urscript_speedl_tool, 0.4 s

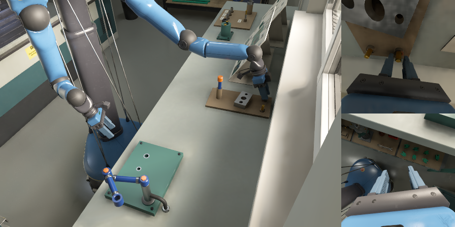R -330 877 861, 46 89 -3, 9 -8 -99, 54. L 404 838 1020, 35 92 -17, 43 0 90, 28. Base. Camera 886, -4 67 74, 100 6 0

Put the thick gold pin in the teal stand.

speedl(in_tool([0.000, 0.000, 0.000, 0.00, 0.00, 0.00]), a=5) # right
rq_move(109) # right
speedl(in_tool([0.002, -0.002, 0.003, 0.00, 0.01, 0.00]), a=5) # left
rq_move(255) # left
set_base([0.000, 0.000, 0.000])
